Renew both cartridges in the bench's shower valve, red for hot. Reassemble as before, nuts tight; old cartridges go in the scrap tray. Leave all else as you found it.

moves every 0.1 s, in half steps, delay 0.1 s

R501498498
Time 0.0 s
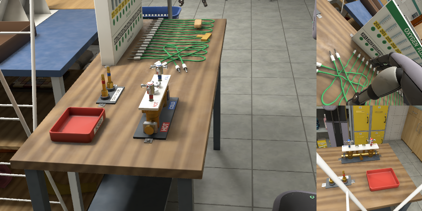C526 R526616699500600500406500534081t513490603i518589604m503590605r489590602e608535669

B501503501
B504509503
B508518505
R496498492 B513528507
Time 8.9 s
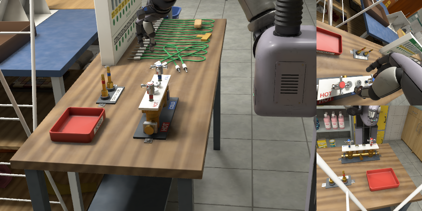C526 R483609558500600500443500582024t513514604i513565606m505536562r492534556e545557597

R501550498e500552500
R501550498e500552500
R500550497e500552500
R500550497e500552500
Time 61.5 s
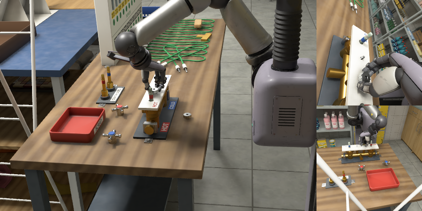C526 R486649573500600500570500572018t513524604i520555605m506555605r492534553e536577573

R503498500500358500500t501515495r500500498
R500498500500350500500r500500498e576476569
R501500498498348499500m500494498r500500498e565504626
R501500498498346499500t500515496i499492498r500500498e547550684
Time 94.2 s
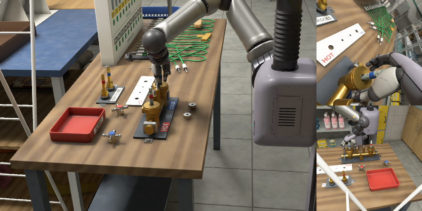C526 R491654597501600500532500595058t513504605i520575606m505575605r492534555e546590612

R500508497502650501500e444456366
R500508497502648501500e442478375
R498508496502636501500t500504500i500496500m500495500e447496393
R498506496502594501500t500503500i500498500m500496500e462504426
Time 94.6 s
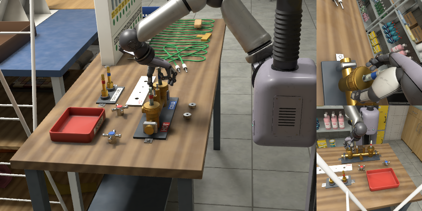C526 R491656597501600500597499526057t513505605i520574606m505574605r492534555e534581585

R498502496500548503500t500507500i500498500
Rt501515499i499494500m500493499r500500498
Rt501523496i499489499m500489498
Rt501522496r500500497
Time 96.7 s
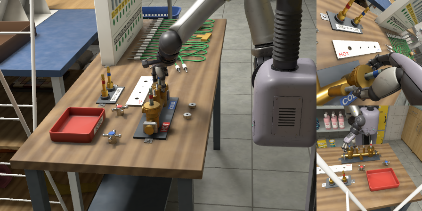C526 R491657597501600500458501591047t513510605i521570605m505569605r492535547e561574598

R500498497499404502500e564654699
R500498497499394502500e565684673
R500498497499384502500e560712642
R500498497499372502500e556720604
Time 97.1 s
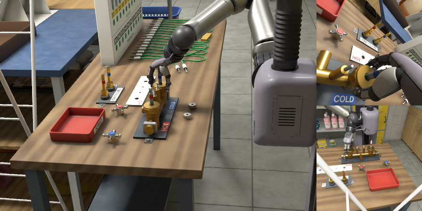C526 R491656597501600500419501558047t512510604i520570605m505569605r492535547e569593623

R500500497499364502500e540698564
R501500498499360502500
R502500501499360502500e512570511
R500498500502358501500
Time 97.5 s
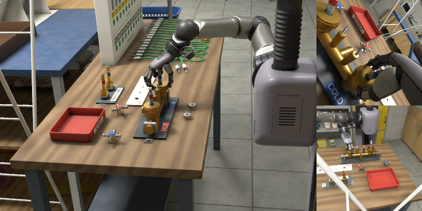C526 R491656597501600499401501483046t511510604i520569605m504570605r492535547e577626637

R498498499500372503500t502512499i499495500m501494499e474482498
R498498499500414503500t500503500i500499500m500498500
R500498497499472502500t499499500i500501500m500501500
R500494497500544500500t499498500i500503500m500503500
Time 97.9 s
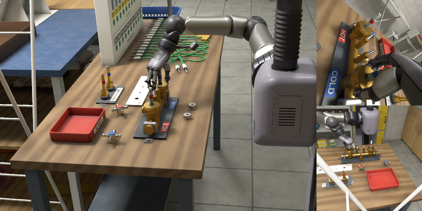C526 R491656597500600500432500426048t512509605i520570605m504570605r492535547e574626637

R500490497501600498500t499497500i500504500m500504500
R500486497502634501500t500495500i500504500m500505500r500500501
R500484497502646501500t501496500r500499504
R500486497500650503500t501498500m501501500r500498505
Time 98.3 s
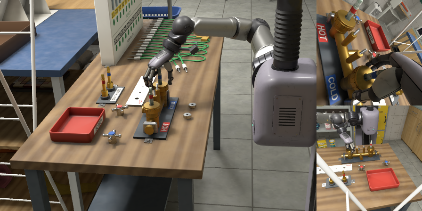C526 R491655597501600501404501472057t511505605i520574605m504575605r492535548e577628637

R498488499500650503500t501500500r500498505
R498492499500650503500t501500500r500500504e423390467
R498494499500650503500r500500503e406384449
R497498498500650503500i499500500
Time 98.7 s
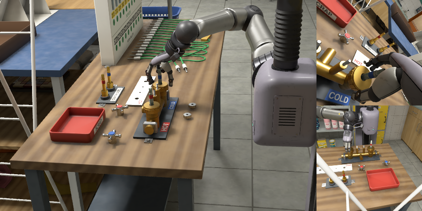C526 R491653597501600500417501556058t512504605i521575605m505575605r492534554e570615634

R497498498502650501500
R498498496502648501500e405402407
R500500497503648500500e419402390
R501500498503648500500e433408378
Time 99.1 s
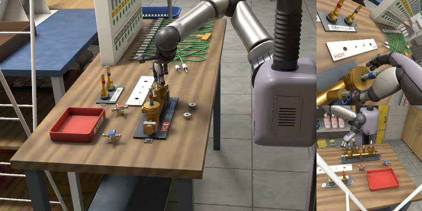C526 R490654597501600499491501600058t512504605i520575605m505575605r492534555e552598622

R501502498503650500500e440420368
R501504498502650501500e442438365
R500508497502650501500e444458366
R500510497502648501500e442480375
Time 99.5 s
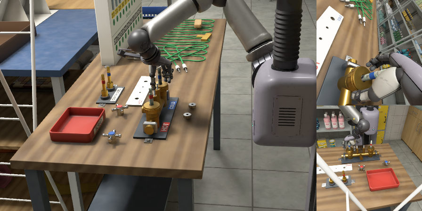C526 R491655598501600500571499570058t512504605i520575605m505575605r492534555e541583601

R498508496502634501500t500505500i500494500m500494500e447498395
R498504496502590501500t500510500m500490500e463504429
R498502496500544503500t500504500m500495500
Rt500499500i500499500m500499500
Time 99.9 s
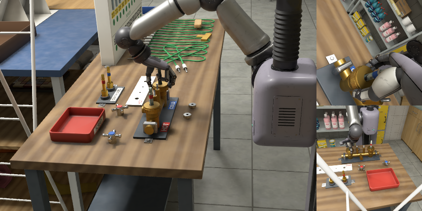C526 R490656597501600500600499507049t512508605i520570605m505570605r492534555e532581582

Rt501505500i500496500m500496499
Rt502513499i500493500m500493499r500500498
Rt502518498i499491499m500491498
Rr500500497
R501498498500486500500t501517497i499490499m499490498e500498483
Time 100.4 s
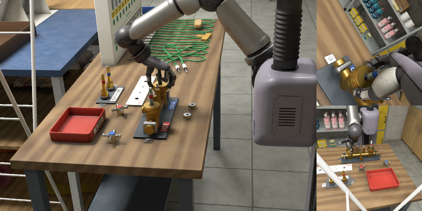C526 R490656597500600500600500505047t512510605i520569605m506570605r492534553e532581581

R501498498500442500500r500500498
R501498498500396500500r500500498
R501498498500364500500r500500498e548460471
R501498498500354500500
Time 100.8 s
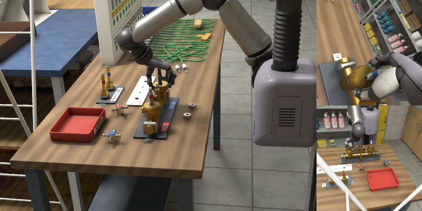C526 R490656597500600500587500550047t513509604i520569605m505569605r492534550e536578575

R501498498500352500500r500500498e579454500
R501498498500352500500
R500498497500350500500e596464537
R501498498500358500500t500518498m501491499r500501499e596482582
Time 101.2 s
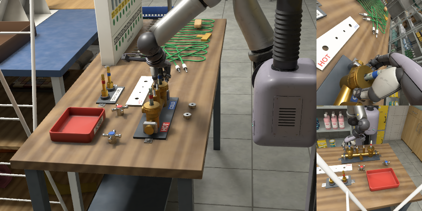C526 R490656597500600500527500596047t513509604i520569605m505569605r492534549e546572575

R502500497500380500500e585514642
R501500496500404500500e569552681
R500498497499420502500e556582686
R500500497499422502500i499489499m500490498r500501499e552610678
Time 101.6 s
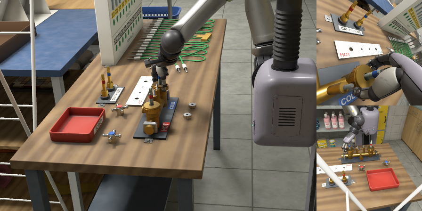C526 R491656597501600500459500591047t513510604i520570605m506569605r492535548e560572594

R500500497499412502500e556646671
R500500497500400500500e560680659
R500500497498386499500e556710634
R501500496498372499500e549722599
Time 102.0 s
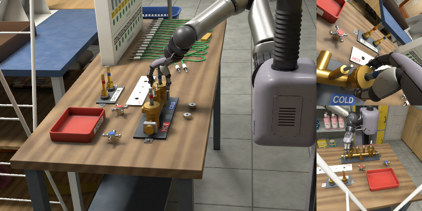C526 R490656597500600500418500557047t511510604i520569605m505570605r492536547e570594624

R501500498498364499500e540692561
R503500500500360500500t504517498m500489498r500501500
R502500501500360500500e509566511
R503500500498360499500
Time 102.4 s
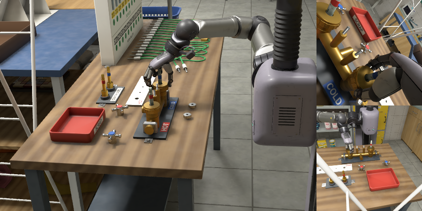C526 R490656597500600501402500481047t510509604i520569605m505569605r492536547e577625637

R503500500497376498500t502511499i500494500m500494499
R501500498497420500500t500502500i500499500m500499500
R501498498497480500500t499499500i500501500m500502500r500499500
R503494500500552500500t499498500i500503500m500503500
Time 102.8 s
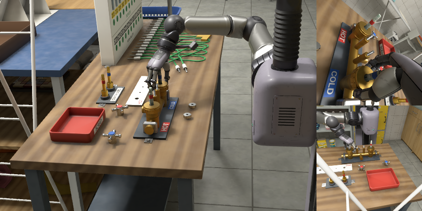C526 R490656597500600500433500426049t511508604i520569605m505569605r492536547e574626637

R503490500501606498500t499497500i500504500m500504500
R501486498501636498500t500496500i500504500m500504500
R500484497500646500500t500497500
R497486498499650502500
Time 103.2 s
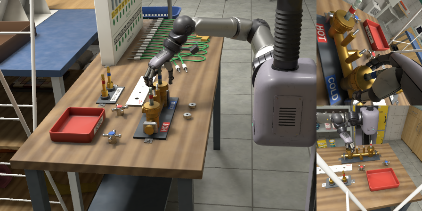C526 R491654597502600500401502485058t510504604i520574605m505575605r492536547e577627637

R497490498500650503500r500500502
R497494498500650503500t501500500r500499504
R498496499502650501500t502500500r500499504e404382448
R498496499502650501500r500499505
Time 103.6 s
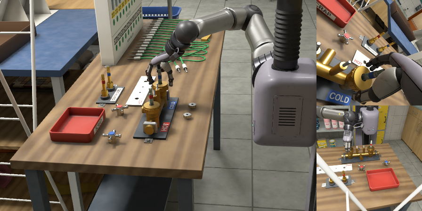C526 R491653597501600499418501558058t511504605i520574605m505575605r492535550e569615634

R498498499502650501500r500499504
R500498497502650501500r500499504e407404403
R500500497503650500500r500500502e421402387
R501500498503650500500e434400366
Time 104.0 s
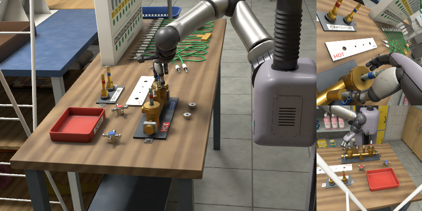C526 R491654597501600499493501600058t512504605i520574605m505575605r492533555e552597622

R501502498504648501500e441414356
R501506498504648501500e442436355
R500508497503648502500e442462362
R498510496502648501500e440486375
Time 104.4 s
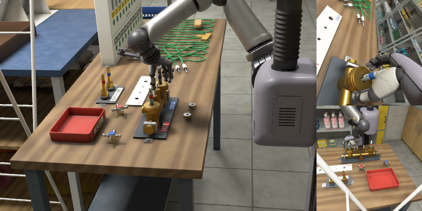C526 R491655597501600500573499569058t512504605i520574605m505575605r492534555e541582599

R498508496500630503500t500506500i500495500m500493500e448502398
R498504496500586503500t500510500m500490500e463508431
Rt500505500i500495500m500495500
Rt501498500i500495500
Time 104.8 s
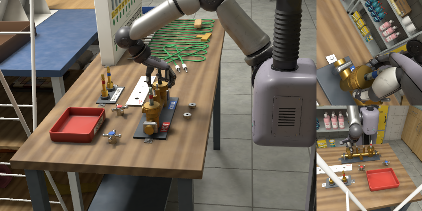C526 R490656597500600501600500507049t511508605i520570605m505569606r492534555e532581580

Rt501504500i500498500m500497499
Rt502512500i500496500m500494499r500500498
R500500497500500500500t502519498i499493499m500491498
Rr500500497
R501498498500482500500t502518497i499491499m500490498e498496476
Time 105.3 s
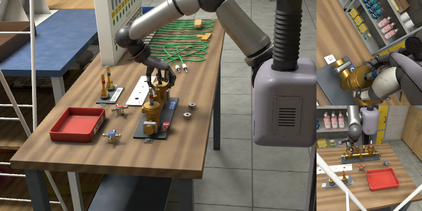C526 R490656597500600500600500505048t512509605i520569605m505569605r492534554e532581579

R501498498500438500500r500500498e505486435
R501498498500392500500r500500498
R501498498500362500500r500500498
R502498501500352500500e571454473
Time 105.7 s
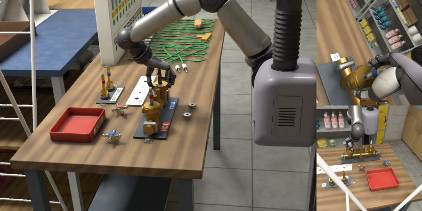C526 R490656597500600500594500533047t512509604i520569605m505568605r492534551e533579571

R502498501500352500500t500517498r500500498e585452502
R500498500500362500500
R500498497500388500500
R500498497500414500500r500501499e556478521
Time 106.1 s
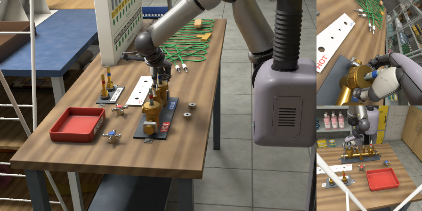C526 R491656597500600500537500593047t513509604i520568605m505568605r492534549e546571569

R500498497500434500500
R500500497500440500500e543492563
R502500497500436500500r500501499e549512637
R500500497500426500500e556546703
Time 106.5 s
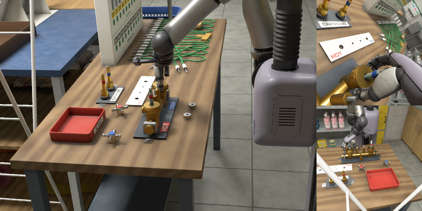C526 R491656597500600500491500600047t513509604i520569605m505568605r492535548e555568573

R500498497499418502500e558584727
R500498497499412502500t498517497e559620715
R500498497499402502500e563654696
R500500497500394500500e563684669
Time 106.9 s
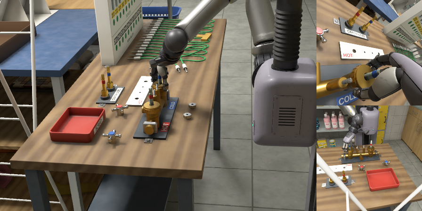C526 R491656597500600500447500585047t512510604i520569605m505569605r492536547e564579608

R500500497500384500500e560710639
R501500496500374500500t502516498e550720602
R500500497498366499500e539696565
R501500498498360499500
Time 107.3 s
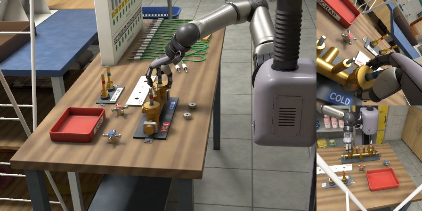C526 R490656597500600500406500534047t509510604i520569605m505569605r492536547e574611633

R503500500498358499500t505517498e511574513
R503500500498358499500
R501498498497372500500t502512499i500495500m500494499
R501498498497414500500t500503500i500499500m500498500
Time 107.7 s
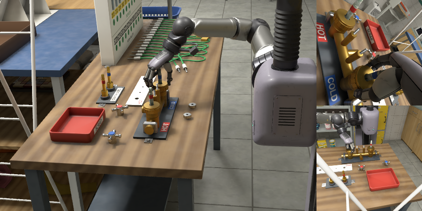C526 R490656597500600501417501445047t511509604i520569605m505568605r492536547e575627637

R502498497499472502500t498499500i500501500m500501500
R502494497500546500500t499498500i500502500m500503500
R502490497501602498500t499497500i500504500m500504500
R501486498501634498500t500496500i500505500m500505500r500500501
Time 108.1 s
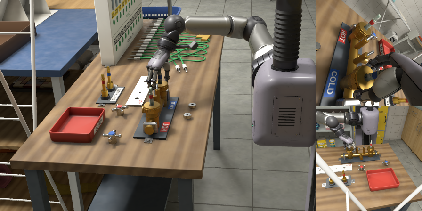C526 R490656597500600500428500431051t509507604i520570605m505570605r492536547e575626637

R498484499500646500500t502497500m500504500r500499504
R498486499500648503500r500498505
R497488498500650503500t502500500m501500500r500498505
R498494499500650503500m500499500r500499504
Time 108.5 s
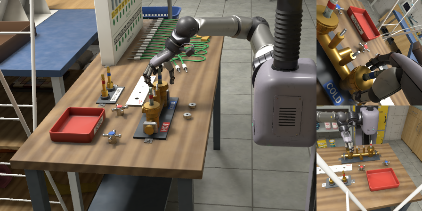C526 R491654597502600500400502505059t511504604i520575605m505575605r492535551e575625637

R498496499500650503500t501500500r500500503e407380448
R498498499500650503500
R497498498502650501500
R498498496502650501500e403404405
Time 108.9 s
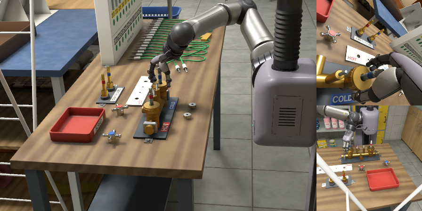C526 R491653597501600499440501580058t512504604i520575605m505574605r492534555e561605629

R500500497503650500500e417404389
R501500498503648500500e433402370
R501502498503650500500e441414359
R501504498502650501500e442434355
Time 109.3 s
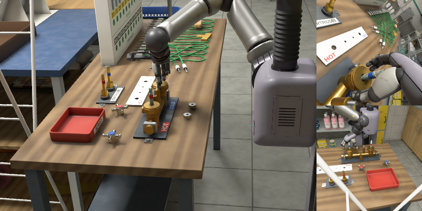C526 R491654597501600499524500597058t512504604i520575605m505574605r492534555e546589612

R500508497503650502500e442460362
R500510497502648501500e441484374
R498510496502632501500t500505500i500495500m500495500e446502394
R498504496500590503500e461506428
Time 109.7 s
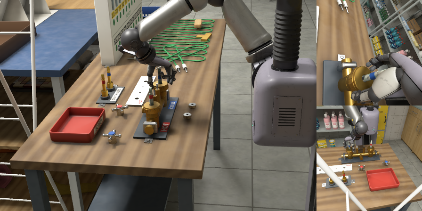C526 R491655597501600500590499543058t512504604i520575605m505574605r492534555e536580588

Rt500505500i500495500m500495500
Rt500505500i500495500m500495500
Rt501501500i500499500m500499500
Rt501508500i499497500m500497499
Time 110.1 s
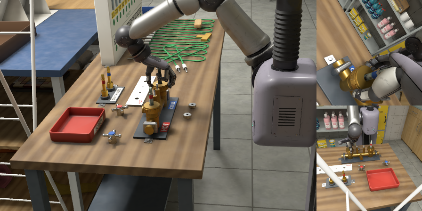C526 R490656597500600500600500504050t512508604i520570605m505570605r492534555e532581579

Rt502515499i499494500m500494499r500500497
R500500497500500500500t501519498i499492499m500492498
R500500497500486500500t501517498e498498479
R501500498500442500500t501518497i499490499m500490498r500500498e504488436
R502498497500396500500r500500498
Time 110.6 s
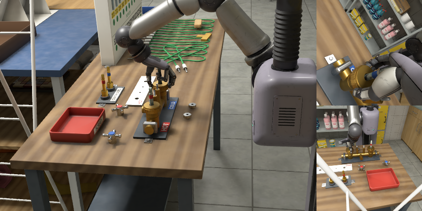C526 R490656597500600500600500509047t513510605i520570605m505569605r492534552e532581578

R502498497500364500500r500500498
R501498498501354498500e569454469
R501498498500352500500r500500498e583452498
R501498498500358500500
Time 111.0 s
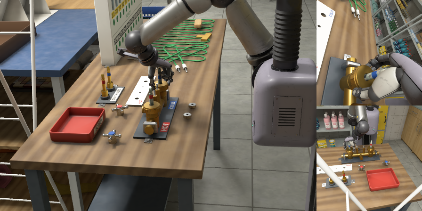C526 R490656597500600500566500575047t514509604i520569605m505569605r492534550e538575568

R500498497500382500500e577466523
R500498497500408500500t499518498m500492499r500501499
R500498497500428500500e553484533
R502500497500434500500e550496585
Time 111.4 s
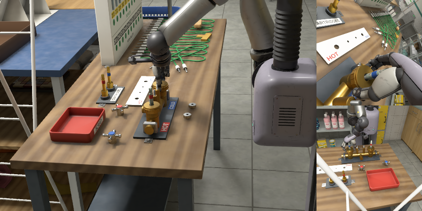C526 R490656597500600500504500600047t513509604i520569605m505569605r492534548e551569571

R502500497500430500500i500491499m500491498r499501499e553522659
R501500498500422500500e557556711
R501500498499418502500e559592720
R501500498499410502500e559626705
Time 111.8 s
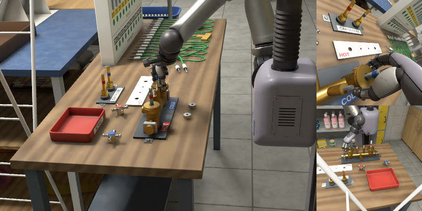C526 R490656597501600500461500592047t513510605i521570605m505570605r491536547e560571592

R501500498499400502500e562662688
R501500498500390500500e564692664
R500500497500378500500e557720633
R501500496500366500500e545724592
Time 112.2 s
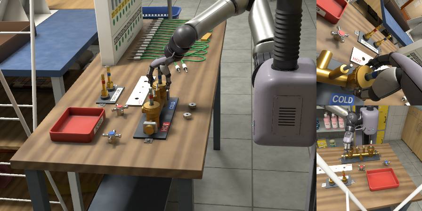C526 R490656597500600500416500554047t512510605i521570605m505570605r491536547e570595625

R501500498500358500500
R502500501500356500500e520618524
R502496501500358500500
R500492503499358502500
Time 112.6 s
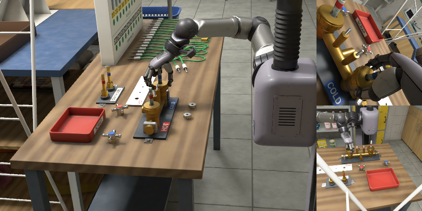C526 R491656597501600500403501475046t511510605i521569605m505570605r491536547e577626637

R499488502498386503500
R498490499498430503500
hold
hold
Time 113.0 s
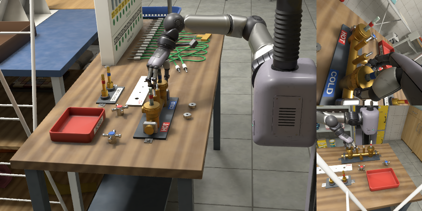C526 R491654597500600499434499425046t512510605i521569605m505570605r491536547e574625637

hold
R500496497
R500486497
R500470497
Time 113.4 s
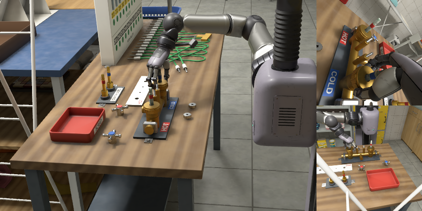C526 R491654597500600499435499424046t512510605i521568605m505570605r491536547e573625637

R501440498
R500414500
R501404498t502517497i498492499
R498410496500504500500
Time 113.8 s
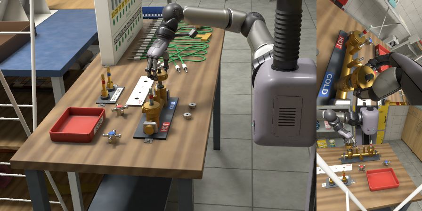C526 R490644597500600499435499424046t512510605i521569605m505570605r491536547e572622636

R489434487501518498500
R476460475501538498500
R456482456503574500500
R437498437502604501500
